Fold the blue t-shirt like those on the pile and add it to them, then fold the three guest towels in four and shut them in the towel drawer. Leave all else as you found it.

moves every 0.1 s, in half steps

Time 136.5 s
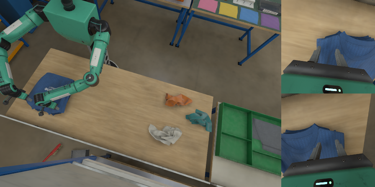C568 R285805341500600500403500525045e253733427 L345807325500600500403500525046e429742368

R499542497e515518490 L499540497
R499540497e515522492 L501538498
R499528497e514516491 L500530500
R502518501e511510492 L500518500
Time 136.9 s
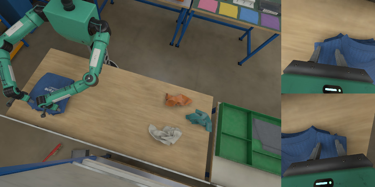C568 R285813340500600500403500525045e255737425 L345815325500600500403500525046e427745369

R502508501e509512496 L502508501
Re507506495
R501498503
hold
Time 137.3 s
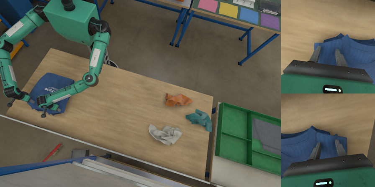C568 R285814340500600500403500525045e255738425 L345815325500600500403500525046e426746369

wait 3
L502500501
R502500501 L502502501
R502502501 L501502503
R502502501 L501502503
